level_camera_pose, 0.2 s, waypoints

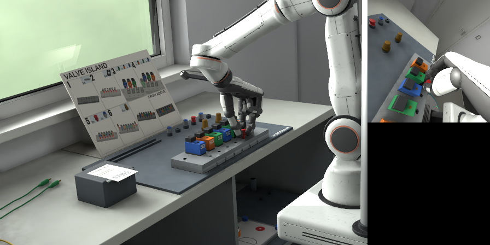R 136 592 1815, 8 100 -4, 69 -2 73, 3, tips 22 53 176, 34 75 177, 9 79 178, -15 61 80, -31 59 72. Base. Camera 656, -2 29 96, 100 8 0
R534648704508600496569498573003t500500500i500500500m500500500r500500500l500500500 B500500500

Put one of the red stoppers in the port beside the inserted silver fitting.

R534649704508600495569498573000t500513496i499495498m499490496l501499500
